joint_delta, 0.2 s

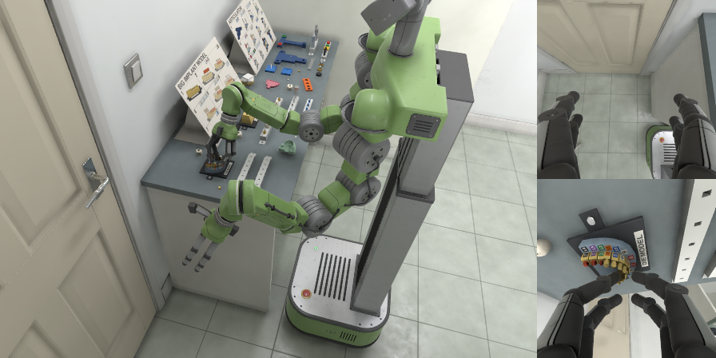R joints -12 9 40 70 161 130 -10, 567 18 61, 13 48 -87, -97 26 0, 14, tips 18 -15 146, 18 15 146, -18 14 146, -18 -14 146. L joints 47 -11 72 79 127 165 162, 443 460 180, 46 0 -89, 0 -100 0, 126, tips 18 74 147, 18 -74 147, -18 -74 147, -18 74 147. Torso joints 623. Base. Camera 134 1037 1085, 16 -68 -71, -97 -26 3

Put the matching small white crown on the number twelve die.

R501502505499495509496492t500504500i500496500m500495500r500505500 B500500500
